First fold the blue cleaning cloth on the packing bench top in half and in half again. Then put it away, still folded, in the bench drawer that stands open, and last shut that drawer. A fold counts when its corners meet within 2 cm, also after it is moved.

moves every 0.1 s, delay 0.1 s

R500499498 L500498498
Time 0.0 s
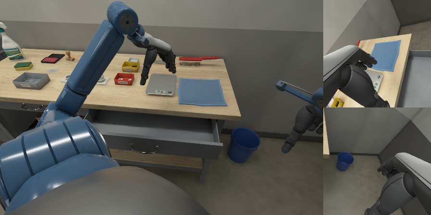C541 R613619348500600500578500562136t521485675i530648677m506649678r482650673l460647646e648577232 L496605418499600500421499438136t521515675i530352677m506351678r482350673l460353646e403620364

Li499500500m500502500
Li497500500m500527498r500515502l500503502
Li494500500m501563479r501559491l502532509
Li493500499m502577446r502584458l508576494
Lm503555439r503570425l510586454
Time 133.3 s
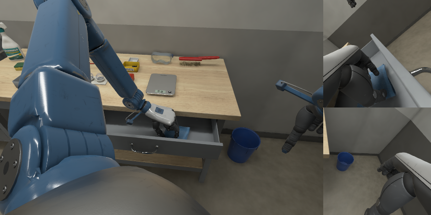C541 R613618348500600500578500562136t521484675i530648677m506649678r482650673l460647646e648578232 L508686399524597497405524521028t521468677i522399678m509438606r486443594l470444585e430532392

L505498497
L505498497
L505499497
L504499498
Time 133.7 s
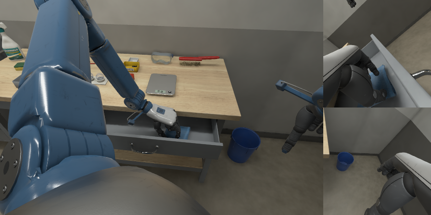C541 R613618348500600500578500562136t521484675i530648677m506649678r482650673l460647646e648578232 L510686399524597497405524521028t521468677i522399678m509438606r486443594l470444585e430532392

L502498498
hold
hold
hold
L503498498501499501500t500504500i500497500
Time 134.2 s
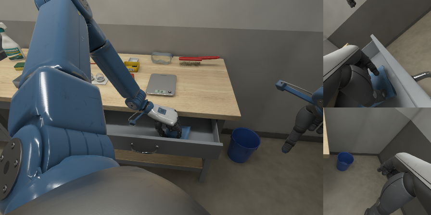C541 R613618348500600500578500562136t521484675i530648677m506649678r482650673l460647646e648578232 L511686398524597497405524521028t521468677i522399678m509438606r486443594l470444585e430532392

L505498497502499504500t500502500i500498500
L506498497502499504500t500505500i500495500
L505498497502500504500t500501500i500499500
L504498498501500503500t500504500i499496500
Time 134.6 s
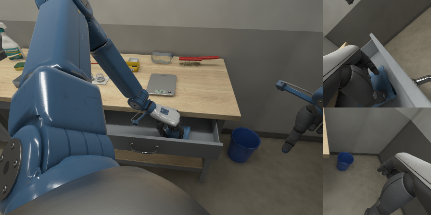C541 R613618348500600500578500562136t521484675i530648677m506649678r482650673l460647646e648578232 L513686398519598499404518520034t521472677i522395678m509438606r486443594l470444585e431531392

L504498498501500503500t500501500i499499500
L504498498501500503500t500504500i500496500
L504498497t500507500i500493500
L502498498500500501500t500507500i500493500
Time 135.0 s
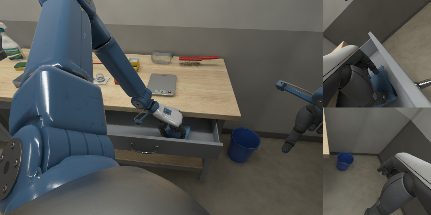C541 R613618348500600500578500562136t521484675i530648677m506649678r482650673l460647646e648578232 L514686398515599500403514520038t521475677i521392678m509438606r486443594l470444585e433530393

L501499498500500501500
L501501498501500505500
L502503498502500509500
L504503498503500511500
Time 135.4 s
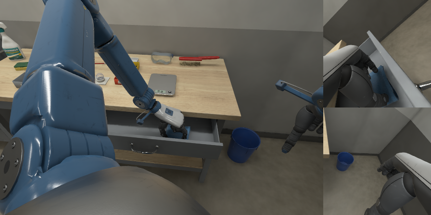C541 R613618348500600500578500562136t521484675i530648677m506649678r482650673l460647646e648578232 L515687397510599501403510520047t521481677i521386678m509438606r486443594l470444585e436529393

L504503498503500511500
L503503498503500511500
L502502498502500509500
L501500498501500506500
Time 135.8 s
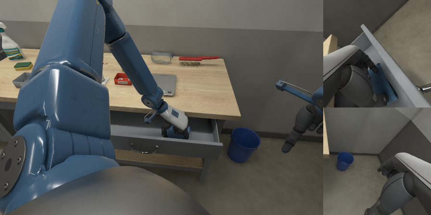C541 R613618348500600500578500562136t521484675i530648677m506649678r482650673l460647646e648578232 L515689398494600504402493521047t521481677i521386678m509438606r486443594l470444585e446525394

L499499499501500502500
L499499499
hold
hold
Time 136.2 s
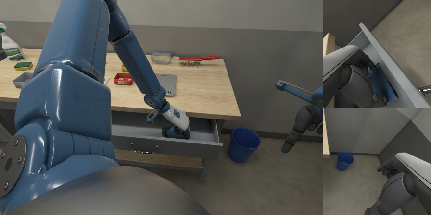C541 R613618348500600500578500562136t521484675i530648677m506649678r482650673l460647646e648578232 L515689398492600505403491520047t521481677i521386678m509438606r486443594l470444585e450524394

L500500499
L501500498t500498500i500502500
L502500498i500503500
L502500498t500496500i500502500
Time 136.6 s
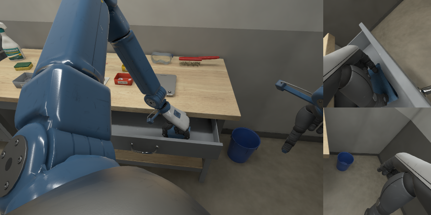C541 R613618348500600500578500562136t521484675i530648677m506649678r482650673l460647646e648578232 L516689397492600505403491520045t521479677i521388678m509438606r486443594l470444585e449524394

L502500499t500499500
L502500499500500501500t501489499i501510499m500500498r500500498l500500498
Lt501479497i502520497m500501495r500500496l501500496
Lt502476496i503523496r500500496l501499496
